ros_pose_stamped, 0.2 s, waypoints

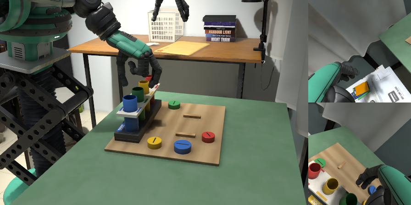R 506 -271 137, -1 4 -100, 99 16 0, 53, tips 15 13 124, 24 82 125, 6 81 125, -10 40 66, -21 39 59. L 494 153 241, 0 0 -100, -100 0 0, 96, tips 15 12 123, 21 -106 124, 4 -106 125, -13 -107 122, -28 -104 102. Camera 736 -928 378, -25 88 -40, 96 26 -3
right_pose: {position: {x: 0.5063, y: -0.2706, z: 0.1375}, orientation: {x: -0.649, y: -0.761, z: -0.011, w: 0.015}}
right_gripper: {position: 0.0533}
right_thumb: {thumb_x: 0.0149, thumb_y: 0.0131, thumb_z: 0.1245}
right_index: {index_x: 0.0237, index_y: 0.0816, index_z: 0.1255}
right_middle: {middle_x: 0.0064, middle_y: 0.0811, middle_z: 0.1254}
right_ring: {ring_x: -0.0097, ring_y: 0.0401, ring_z: 0.0658}
right_little: {little_x: -0.0212, little_y: 0.0393, little_z: 0.0591}
left_pose: {position: {x: 0.4939, y: 0.1535, z: 0.2406}, orientation: {x: 0.707, y: -0.707, z: 0.000, w: 0.000}}
left_gripper: {position: 0.0960}
left_thumb: {thumb_x: 0.0151, thumb_y: 0.0120, thumb_z: 0.1231}
left_index: {index_x: 0.0211, index_y: -0.1057, index_z: 0.1242}
left_middle: {middle_x: 0.0040, middle_y: -0.1062, middle_z: 0.1253}
left_ring: {ring_x: -0.0125, ring_y: -0.1068, ring_z: 0.1216}
left_little: {little_x: -0.0281, little_y: -0.1044, little_z: 0.1022}

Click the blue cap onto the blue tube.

right_pose: {position: {x: 0.5442, y: -0.2785, z: 0.1395}, orientation: {x: -0.594, y: -0.805, z: -0.005, w: 0.012}}
right_gripper: {position: 0.0553}
right_thumb: {thumb_x: 0.0150, thumb_y: 0.0115, thumb_z: 0.1245}
right_index: {index_x: 0.0240, index_y: 0.0818, index_z: 0.1255}
right_middle: {middle_x: 0.0065, middle_y: 0.0817, middle_z: 0.1254}
right_ring: {ring_x: -0.0098, ring_y: 0.0401, ring_z: 0.0656}
right_little: {little_x: -0.0209, little_y: 0.0394, little_z: 0.0592}
left_pose: {position: {x: 0.4944, y: 0.1536, z: 0.2404}, orientation: {x: 0.707, y: -0.707, z: 0.000, w: 0.000}}
